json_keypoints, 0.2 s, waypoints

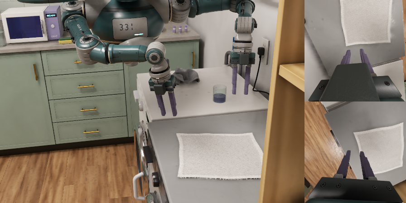R 296 104 132, -13 19 -97, 48 87 11, 30. L 270 368 176, 17 -7 -98, -19 -98 4, 30. Camera 1396 -93 661, -91 12 -40, 14 99 -4
{"right": {"points": [312.3, 80.9, 249.1, 284.3, 82.3, 129.8, 308.3, 125.7, 135.0]}, "left": {"points": [249.5, 375.9, 294.4, 265.4, 343.0, 177.4, 275.1, 392.0, 175.6]}}

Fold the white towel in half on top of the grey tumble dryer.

{"right": {"points": [302.1, 82.4, 233.4, 268.0, 94.5, 116.3, 298.8, 133.3, 122.0]}, "left": {"points": [248.8, 389.7, 272.7, 269.3, 354.3, 157.2, 282.1, 402.5, 155.5]}}
